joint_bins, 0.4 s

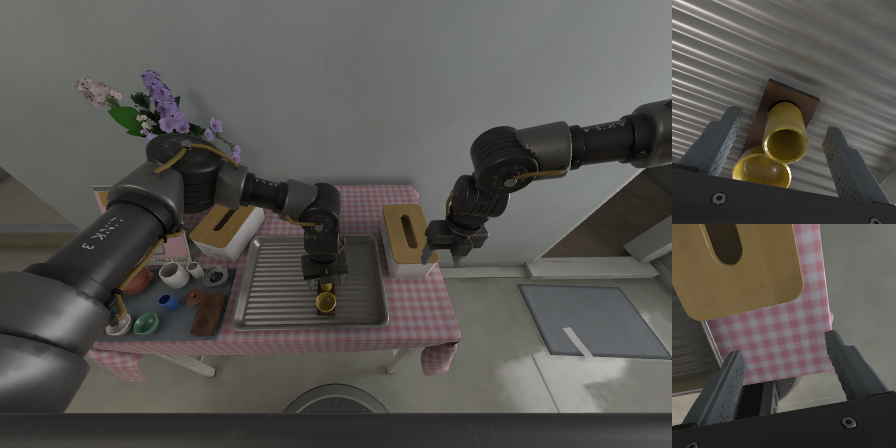R joints 107 35 -122 120 -64 1 -11, 451 -257 162, 0 0 -100, 4 -100 0, 68. L joints 85 2 -113 95 -67 -7 13, 445 28 46, 0 0 -100, 17 -98 0, 70. Torso joints 735. Base. Head 0 50. Camera 128 0 677, 64 0 -77, 0 -100 0

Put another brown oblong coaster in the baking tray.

128 127 128 128 128 128 128 158 147 147 133 165 123 134 140 163 128 128 128 128 128 128
